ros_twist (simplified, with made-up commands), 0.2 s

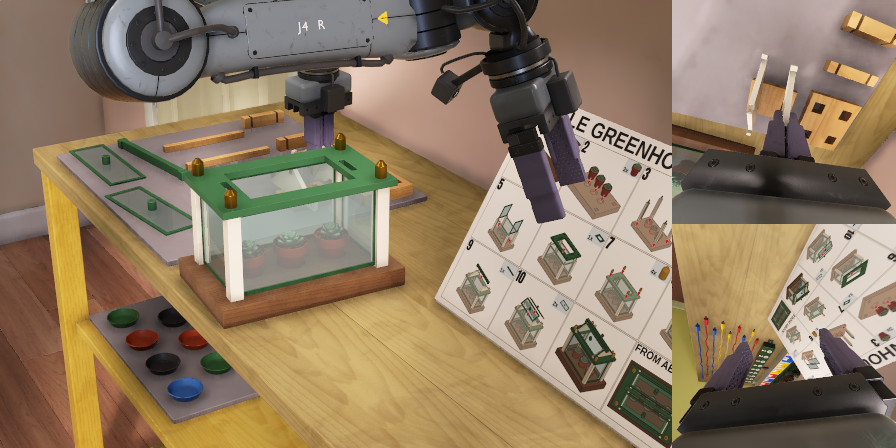R 406 -304 261, 32 -22 -92, 56 83 0, 94. L 267 302 89, 0 1 -100, 90 45 0, 7. Base. Camera -17 -1251 688, 18 89 -42, 98 -20 0

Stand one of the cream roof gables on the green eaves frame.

right_twist: {linear: {x: 0.000, y: 0.000, z: 0.000}, angular: {x: 0.00, y: 0.00, z: 0.00}}
right_gripper: {position: 0.094}
left_twist: {linear: {x: -0.013, y: -0.015, z: 0.093}, angular: {x: 0.07, y: 0.01, z: 1.11}}
left_gripper: {position: 0.000}
cmd_vel: {linear: {x: 0.000, y: 0.000}, angular: {z: 0.00}}
